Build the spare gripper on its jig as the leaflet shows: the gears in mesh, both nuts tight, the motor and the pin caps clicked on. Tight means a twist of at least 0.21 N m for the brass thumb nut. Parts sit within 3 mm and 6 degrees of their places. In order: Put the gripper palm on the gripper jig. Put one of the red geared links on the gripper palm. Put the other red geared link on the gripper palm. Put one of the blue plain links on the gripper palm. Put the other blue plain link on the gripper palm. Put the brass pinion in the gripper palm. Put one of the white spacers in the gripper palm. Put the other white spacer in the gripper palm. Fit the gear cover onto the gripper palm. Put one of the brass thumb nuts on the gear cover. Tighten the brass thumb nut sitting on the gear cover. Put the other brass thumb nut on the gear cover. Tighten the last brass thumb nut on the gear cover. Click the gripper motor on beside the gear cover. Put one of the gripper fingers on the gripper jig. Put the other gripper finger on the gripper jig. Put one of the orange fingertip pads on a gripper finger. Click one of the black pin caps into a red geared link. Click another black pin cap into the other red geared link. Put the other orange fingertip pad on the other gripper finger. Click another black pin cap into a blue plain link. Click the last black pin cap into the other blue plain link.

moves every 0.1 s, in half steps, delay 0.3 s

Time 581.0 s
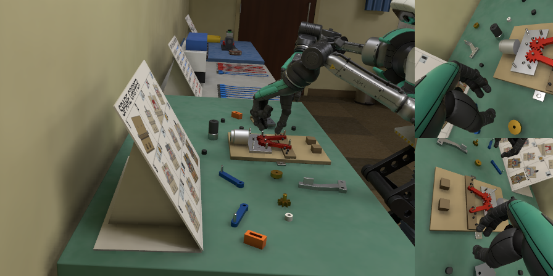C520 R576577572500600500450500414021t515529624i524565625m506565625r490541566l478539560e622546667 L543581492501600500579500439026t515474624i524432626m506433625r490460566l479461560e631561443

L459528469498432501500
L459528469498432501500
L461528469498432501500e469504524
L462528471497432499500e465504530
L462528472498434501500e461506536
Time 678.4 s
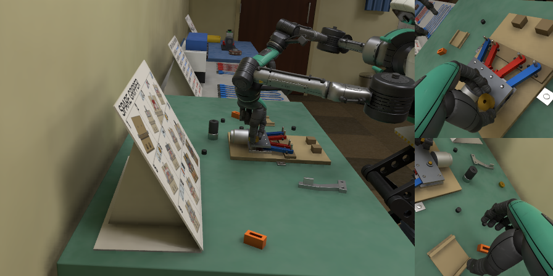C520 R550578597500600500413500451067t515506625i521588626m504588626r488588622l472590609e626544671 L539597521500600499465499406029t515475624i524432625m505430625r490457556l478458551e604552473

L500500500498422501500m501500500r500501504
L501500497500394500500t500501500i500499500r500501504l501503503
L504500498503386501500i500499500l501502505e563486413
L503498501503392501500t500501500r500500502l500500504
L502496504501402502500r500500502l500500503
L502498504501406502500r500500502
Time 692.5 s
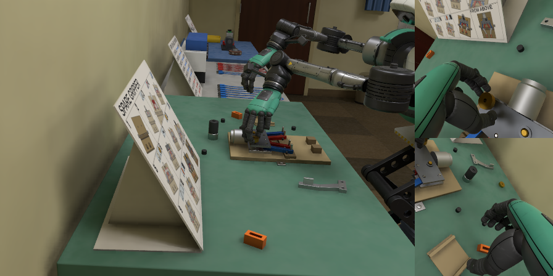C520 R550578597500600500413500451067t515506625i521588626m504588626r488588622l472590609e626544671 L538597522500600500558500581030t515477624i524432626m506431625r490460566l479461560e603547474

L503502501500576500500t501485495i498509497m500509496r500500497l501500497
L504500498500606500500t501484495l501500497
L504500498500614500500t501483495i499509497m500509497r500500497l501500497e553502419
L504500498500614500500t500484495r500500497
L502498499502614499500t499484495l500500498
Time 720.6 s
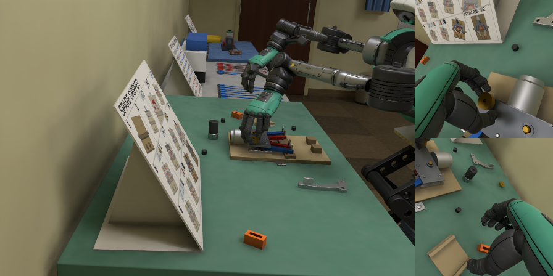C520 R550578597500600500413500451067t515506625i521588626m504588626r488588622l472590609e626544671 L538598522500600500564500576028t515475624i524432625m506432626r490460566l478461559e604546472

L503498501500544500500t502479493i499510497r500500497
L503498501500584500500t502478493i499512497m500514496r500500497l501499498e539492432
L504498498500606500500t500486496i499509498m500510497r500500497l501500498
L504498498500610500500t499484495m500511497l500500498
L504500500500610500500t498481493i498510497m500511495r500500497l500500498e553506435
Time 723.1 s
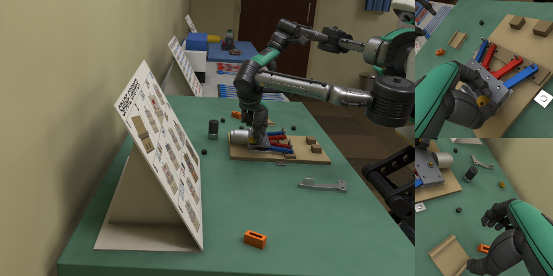C520 R550578597500600500413500451067t515506625i521588626m504588626r488588622l472590609e626544671 L540598521501600500465500406013t523465622i523441623m507434625r490457556l478458551e604554472

Lt497503500i500497500m500497500
Lt496503500m500499500
hold
hold
L500500500498488501500e507494486
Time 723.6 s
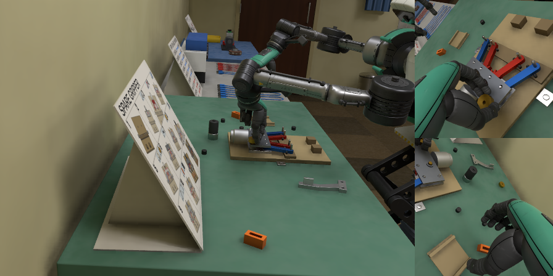C520 R550578597500600500413500451067t515506625i521588626m504588626r488588622l472590609e626544671 L539598521501600500465500406021t525469622i523436623m506430625r490457556l478458551e604553473

L498500501498456501500t498499500
L500500500500424500500i500501500
L502500499501408502500t499497500e553496415
L503498501501406502500
L501498502501408502500t501497500i499502500
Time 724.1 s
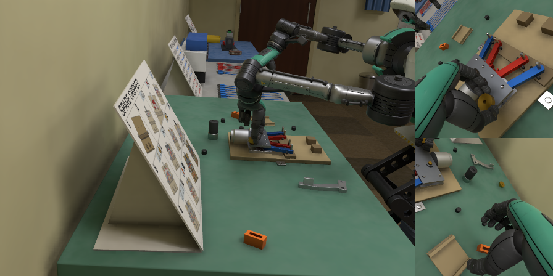C520 R550578597500600500413500451067t515506625i521588626m504588626r488588622l472590609e626544671 L538598521500600498478498402025t522472622i523435623m506430625r490457556l478458551e606553469

L499498503503418501500
L499498503503452501500t502498500
L500498500t501498499
L500500500500498500500t501497499
Lt501497499
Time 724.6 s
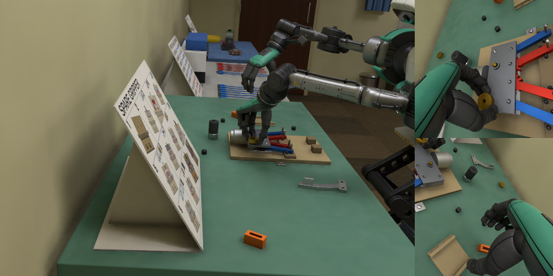C520 R550578597500600500413500451067t515506625i521588626m504588626r488588622l472590609e626544671 L539598521500600499555499417023t522471623i523435624m506430625r490457556l478458551e618551452

Li500502499
L499498498t493505501i501496501m500503500r500503510l501503508
L498500496502500499500t492506502m500509501
Lt494499501i500499501m500502500
Lt499486497i499505499m500504497r500499500l500499500
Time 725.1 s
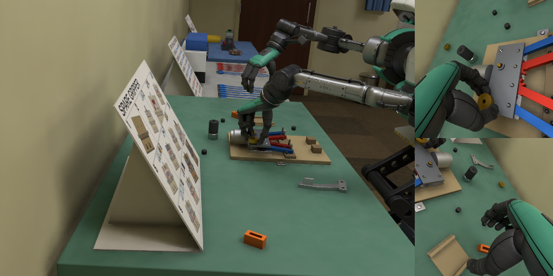C520 R550578597500600500413500451067t515506625i521588626m504588626r488588622l472590609e626544671 L539598521500600499561499421023t523470623i523435624m506430625r490457556l478458551e619550451

L504500498499500498500t501479494i499509498m499507496r500500497l501500497
Lt501485495i499506498m499506497l501500497
L500498500500510500500t501487496i499507498m500508497r500500497l501500497
L500498500500538500500m500508497r500500497e486502514
L500498500500566500500t501485496i499509498m500510497l500500498
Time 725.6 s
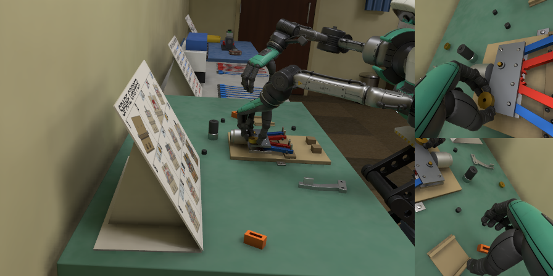C520 R550578597500600500413500451067t515506625i521588626m504588626r488588622l472590609e626544671 L539598521501600500561499421022t516470624i524433625m506432625r490460563l479461557e619550451

L502498499500578500500m500509497r500499497l500500498
L502498499500580500500t497483495i499510498l500499498
L502498499500582500500t494481494i499512497m501509497r500499497l500499498
L501498497500572500500t494479492i499512496m500511496r500499498
L499498498500542500500t493479492i499510497l500499499e474492541
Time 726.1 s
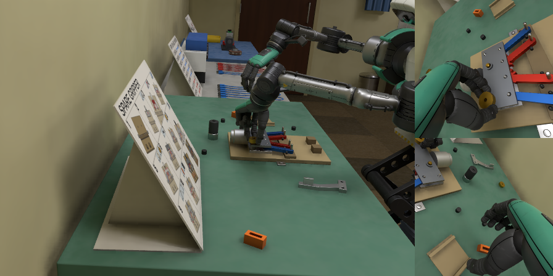C520 R550578597500600500413500451067t515506625i521588626m504588626r488588622l472590609e626544671 L538598521501600499519499402021t521470624i523433625m505434624r490460559l479461553e614552457

L497498499t491480492m500512495r500499499l500499499
L496498500498502501500i499506498r500499499
hold
L496498500t490481492r500499499
Lt494488496i499504499m500508497
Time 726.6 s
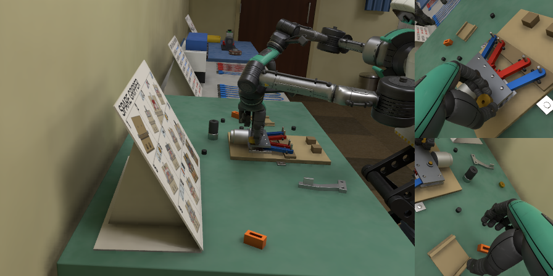C520 R550578597500600500413500451067t515506625i521588626m504588626r488588622l472590609e626544671 L539598520501600500479500402016t522467623i524439624m506434625r490458557l478459551e606553468

Lt498497500i500501500m500502500r500501500
Lt500501500i500499500m500499500r500501500
Lt500501500i500499500m500499500
Lt499501500i500498500m500498500
Lt498502500i500498500m500498500
Lt496508500i500493500m500494500r500501502l500501501
Lt493511500i500490500r500501504l501503503
Lt492510500i500491501m501497500r500501507l501502505
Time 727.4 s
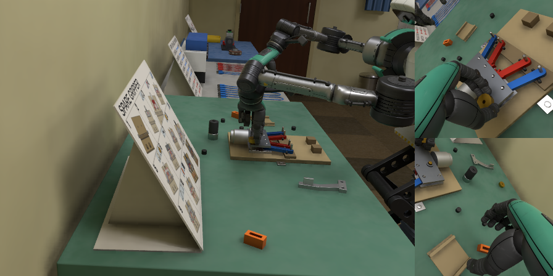C520 R550578597500600500413500451067t515506625i521588626m504588626r488588622l472590609e626544671 L539598521501600499478500402020t524470624i524436624m506432625r490458556l478459551e606553469

Lt495504501i500497501
Lr500500504l500500503
hold
L502498499t500499500r500500502l500500502
L500492500r500500502
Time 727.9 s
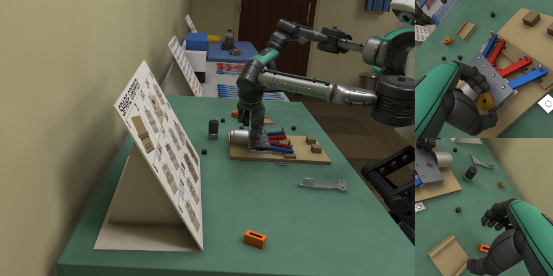C520 R550578597500600500413500451067t515506625i521588626m504588626r488588622l472590609e626544671 L538598521501600499479499402040t515481624i524425625m506426625r490460562l479461556e606552469

L500486500l500500502
L500476500
L502470499
L502460499
L500456500
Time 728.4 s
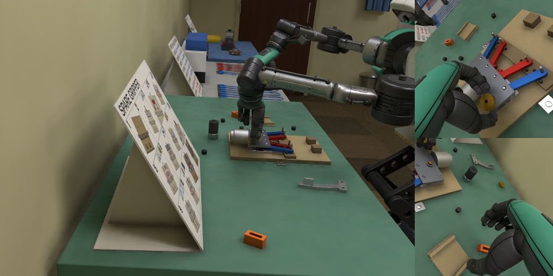C520 R550578597500600500413500451067t515506625i521588626m504588626r488588622l472590609e626544671 L539596520501600499479499402038t515480624i524427625m507427625r490460566l478461559e606552469

L500462500
L501474502
L502486499
hold
hold
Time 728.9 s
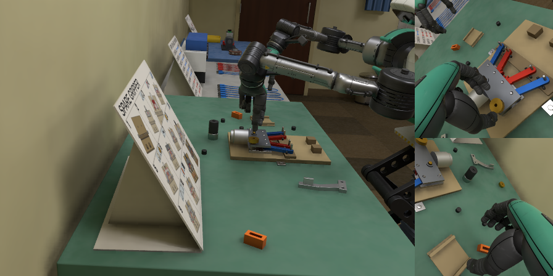C520 R550578597500600500413500451067t515506625i521588626m504588626r488588622l472590609e626544671 L539587520501600499479499402038t515480624i524427625m507427625r490460566l478461559e606549469

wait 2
B504498500
B511496500
B518493500
B524491500
B529489500
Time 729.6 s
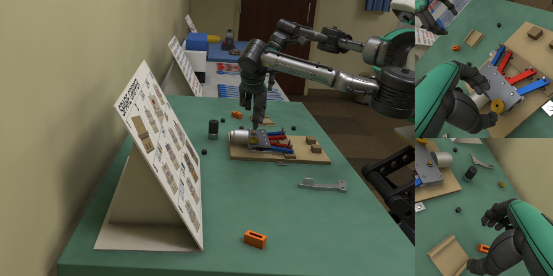C520 R550578597500600500413500451067t515506625i521588626m504588626r488588622l472590609e626544671 L539586520501600499479499402038t515480624i524427625m507427625r490460566l478461559e605548469

B533488500
B534487501
B534487501
B532488500
B530489500
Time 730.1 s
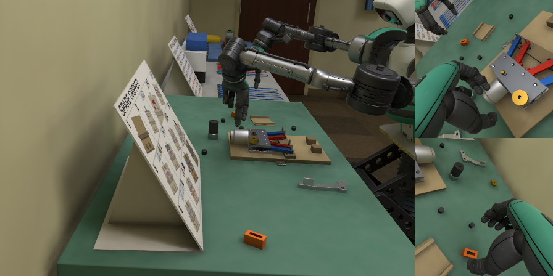C520 R536578602500600500413500451067t515506625i521588626m504588626r488588622l472590609e613544676 L525586526501600499479499402038t515480624i524427625m507427625r490460566l478461559e592548474

L502498499 B525491500
B519493500
B513495500
hold
hold
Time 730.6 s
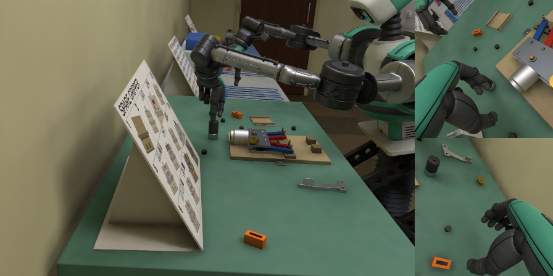C520 R520578608500600500413500450067t515506625i521588626m504588626r488588622l472590609e597544682 L509586531501600499479499402038t515480624i524427625m507427625r490460566l478461559e576548480

hold
hold
hold
hold
hold
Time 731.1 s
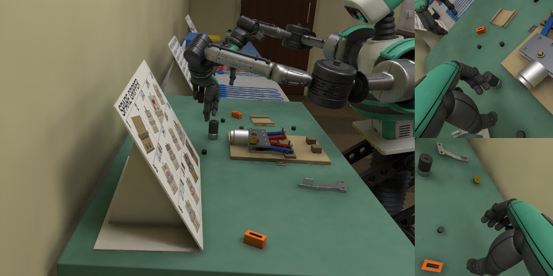C520 R517578609500600500413500450067t515506625i521588626m504588626r488588622l472590609e593544684 L506586533501600499479499402038t515480624i524427625m507427625r490460566l478461559e573548481

hold
L495492504500492500500
L488488512500482500500
L476494525500468500500
L463504537500454500500
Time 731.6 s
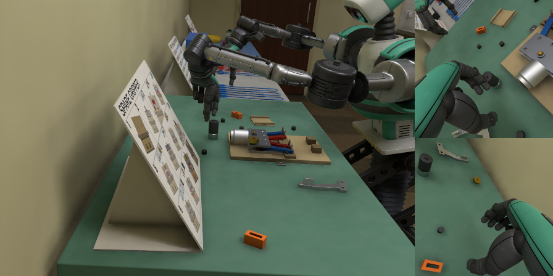C520 R517578610500600500413500450067t515506625i521588626m504588626r488588622l472590609e593544684 L506586533501600499479499402038t515480624i524427625m507427625r490460566l478461559e573548481

L456512545501442502500
L451514549501434502500
L449514549499432503500e494490511
L448514552499432503500e491484519
L448514552501432502500e486484530
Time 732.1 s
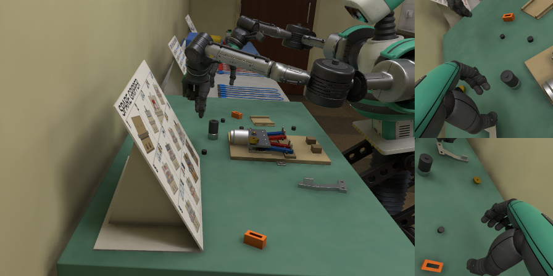C520 R517578610500600500413500450067t515506625i521588626m504588626r488588622l472590609e593544684 L498586540501600499512499401038t515480624i524427625m507427625r490460566l478461559e572548483

L448514552501432502500e486484538
L447514550499432503500e484480550
L449516549499432503500
L450516551500432504500
L451516549499436503500
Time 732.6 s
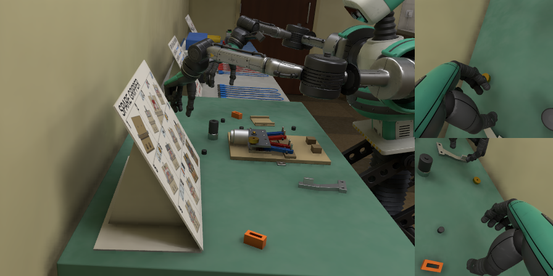C520 R517578609500600500413500450067t515506625i521588626m504588626r488588622l472590609e593544684 L485590553502600499567498426038t515480624i524427625m507427625r490460566l478461559e570545490

L457516542499444503500
L466518534499452503500
L479520522499466503500
L489522511499480503500
L496516502
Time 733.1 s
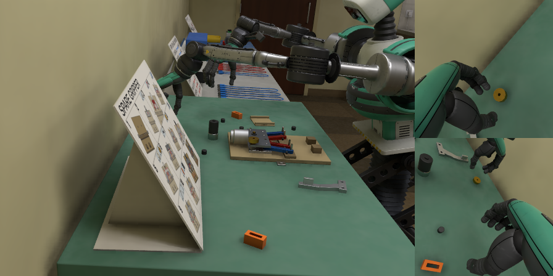C520 R517578610500600500413500450067t515506625i521588626m504588626r488588622l472590609e593544684 L472594565501600500597499474038t515480624i524427625m507427625r490460566l478461559e565542510

L500506500500496500500
hold
L500498500500500500500
hold
hold
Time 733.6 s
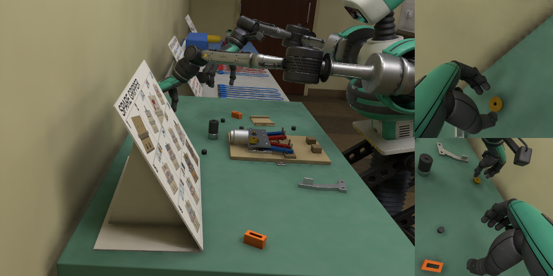C520 R517578609500600500413500450067t515506625i521588626m504588626r488588622l472590609e593544684 L469598567500600500600500491038t515480624i524427625m507427625r490460566l478461559e565545519

L502500499
hold
L500506500
L500516500
L501528502
L500536500
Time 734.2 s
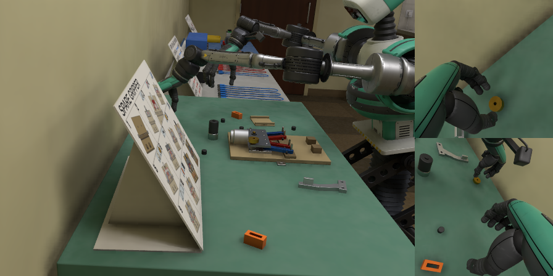C520 R517578610500600500413500450067t515506625i521588626m504588626r488588622l472590609e593544684 L469598567500600500600500491038t515480624i524427625m507427625r490460566l478461559e565545519

L500534500
L500524500e502506504
L502514499
hold
L502502499
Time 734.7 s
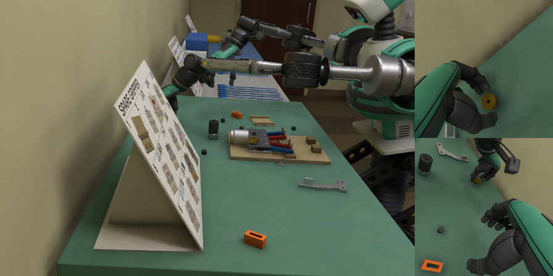C520 R517578610500600500413500450067t515506625i521588626m504588626r488588622l472590609e593544684 L469605568500600500600500491038t515480624i524427625m507427625r490460566l478461559e565548520

L500500500
hold
Lt500495500i500505500m500504500
hold
Lt500495500i500505500m500505500
Lt500496500i500505500m500505500
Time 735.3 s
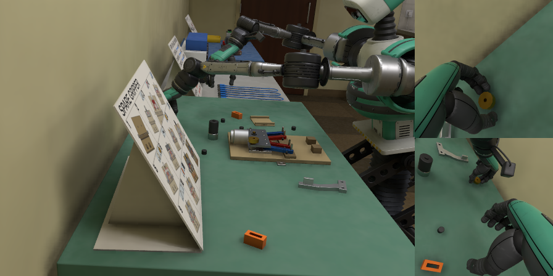C520 R517578610500600500413500450067t515506625i521588626m504588626r488588622l472590609e593544684 L469607568500600500600500491038t515480624i524427625m507427625r490460566l478461559e565548520

Lt500496500i500505500
Lt500496500i500505500m500505500
Lt500496499i499502499m500501499
Lt501488496i499505498m499505498r500500498l501499498
Lt502480493i498508497m499508496r500500497
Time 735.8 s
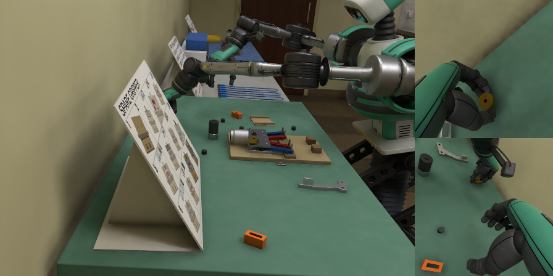C520 R517578610500600500413500450067t515506625i521588626m504588626r488588622l472590609e593544684 L469607568500600500600500491025t515474625i524434626m507433625r490460566l478461559e565548520

Lt502479493i499510497m499509496l501499497
Li498511497m500510496r500500497
Lr500500497l500500498
Lt501481494l500500498
Lm500509497r499500497l500500498
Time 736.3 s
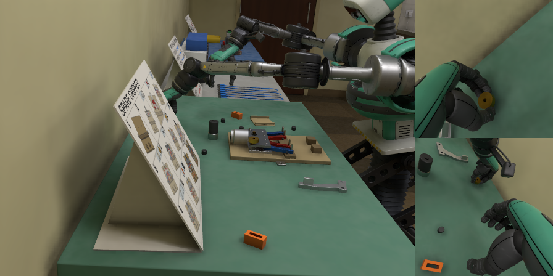C520 R517578610500600500413500450067t515506625i521588626m504588626r488588622l472590609e593544684 L469607568500600500600500491021t516471624i524435625m506434625r491460563l479460557e565549520

hold
Lr500499497l500499498
hold
hold
L500496500r500499499l500499498
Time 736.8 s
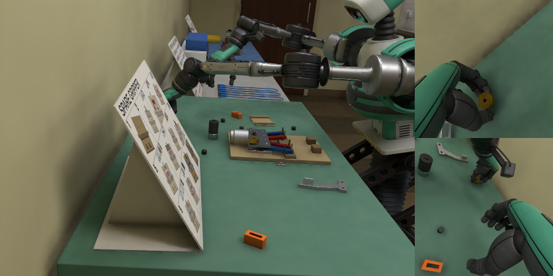C520 R517578610500600500413500450067t515506625i521588626m504588626r488588622l472590609e593544684 L469607568500600500600500491022t515471624i523435625m506434625r490460559l479460554e565549520

L500490500
L500480500
L502472499r499499499
L502466499
L500466500
L500476500
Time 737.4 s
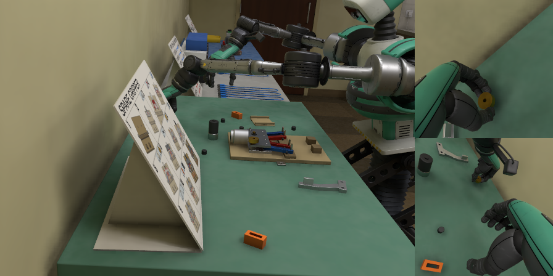C520 R517578610500600500413500450067t515506625i521588626m504588626r488588622l472590609e593544684 L469605568500600500600500491022t515471624i523435625m506434625r490458557l478458551e565548520

hold
hold
hold
hold
hold
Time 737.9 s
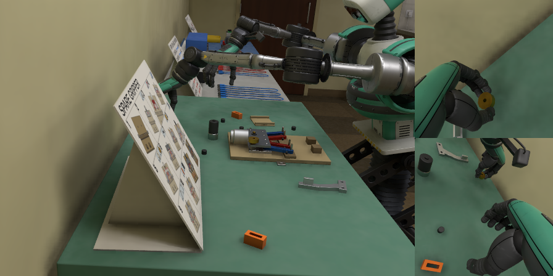C520 R517578610500600500413500450067t515506625i521588626m504588626r488588622l472590609e593544684 L469599568500600500600500491022t515471624i523435625m506434625r490458556l478458551e565545520

L500498500
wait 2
L502478499500494500500
L507456497500484500500
L534440492500470500500
L565442484500458500500e507434445
L597458473498448501500e513428434
L619480468499442498500e519440436
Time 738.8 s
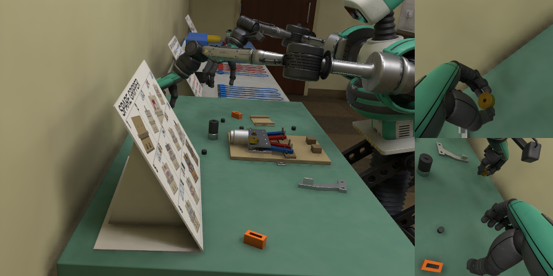C520 R517578610500600500413500450067t515506625i521588626m504588626r488588622l472590609e593544684 L470594567500600500600500499022t515471624i523435625m506434625r490458556l478458551e565543519

L629494466499438498500e518454449
L629498466498438496500e517462463
L629502466498438496500e516472472
L627500466497438497500e514478477
L627502466497440497500e511482485
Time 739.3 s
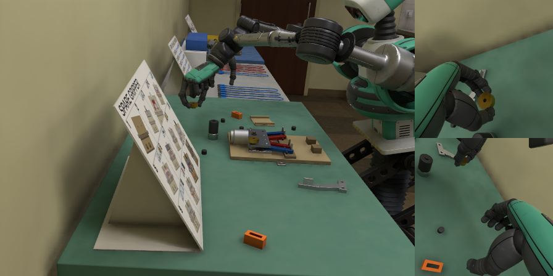C520 R517578609500600500413500450067t515506625i521588626m504588626r488588622l472590609e593544684 L497586560498600500588501547022t515471624i523435625m506434625r490458556l478458551e569527503

L623506468498442496500e511478491
L605514471498448496500e514468498
L581522477498458496500e513466510
L551532487498470496500e502486516
L524532494498480496500
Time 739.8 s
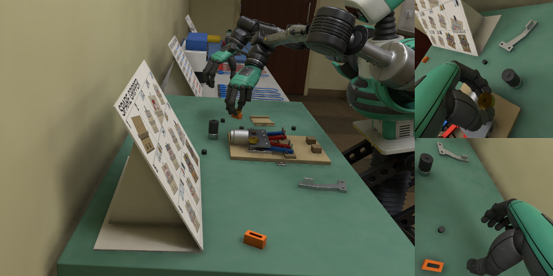C520 R517578609500600500413500450067t515506625i521588626m504588626r488588622l472590609e593544684 L529587552498600500553501585022t515471624i523435625m506434625r490458556l478458551e573521497

L508524499
hold
hold
L502498499500500500500
L502500499
